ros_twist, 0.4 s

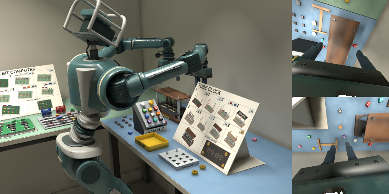R 548 -89 992, -1 0 -100, -18 98 0, 32. L 513 164 1003, 0 1 -100, 100 0 0, 108. Base. Camera -531 -1579 1512, 44 85 -28, 88 -47 -5

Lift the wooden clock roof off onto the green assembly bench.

right_twist: {linear: {x: -0.002, y: 0.000, z: -0.030}, angular: {x: 0.00, y: -0.01, z: 0.00}}
right_gripper: {position: 0.032}
left_twist: {linear: {x: 0.000, y: 0.000, z: 0.000}, angular: {x: 0.00, y: 0.00, z: 0.00}}
left_gripper: {position: 0.108}
cmd_vel: {linear: {x: 0.000, y: 0.000}, angular: {z: 0.000}}
